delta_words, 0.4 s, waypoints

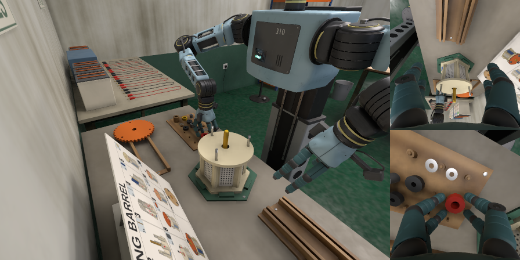R 41 502 749, 0 100 0, 80 0 -60, 33, tips 18 -25 131, 19 24 131, -19 24 131, -19 -24 131. L 245 332 347, -28 91 32, -76 0 -65, 112, tips 19 66 131, 19 -66 131, -19 -66 131, -19 66 131. Base. Camera 538, 0 54 84, 100 1 0

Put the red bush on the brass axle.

R right 1 down 2 away 1 tipaway 0 close 10t500511500i500494500m500494500r500506500 L right 0t500500500i500501499m500500500r500499500 B500500500
